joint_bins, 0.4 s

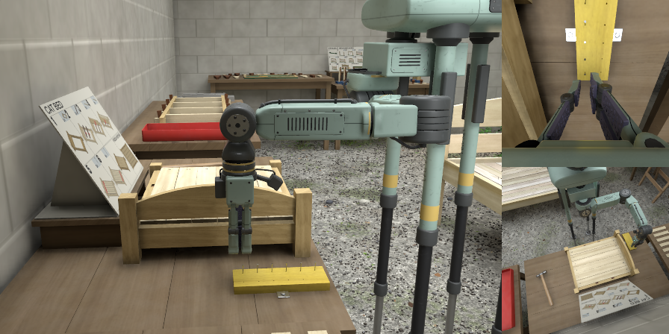R joints -94 96 90 99 -96 -89 -5, 601 363 87, 0 0 -100, 0 100 0, 16. Torso joints 598. Base. Camera 645 1261 489, -7 -96 -26, -100 8 -1

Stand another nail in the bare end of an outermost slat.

128 122 133 129 135 132 127 34 128 128 128 128
